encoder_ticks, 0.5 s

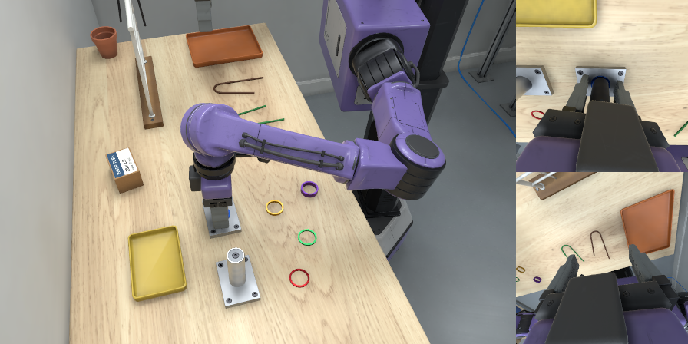R joints 141 -8 66 55 105 122 -166, 453 84 191, 0 0 -100, 0 -100 0, 94. L joints 146 83 49 95 49 131 142, 441 504 22, 0 0 -100, 0 -100 0, 48. Torso joints 547. Base. Camera 410 998 691, -5 -66 -75, -100 8 0
3649,1957,2805,2673,3240,3442,159,94,3710,2997,2601,3128,2608,3539,3669,48,547,0,0,2048

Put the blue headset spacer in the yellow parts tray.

3650,1959,2805,2675,3240,3441,160,94,3712,3000,2601,3131,2604,3541,3668,0,547,0,0,2048
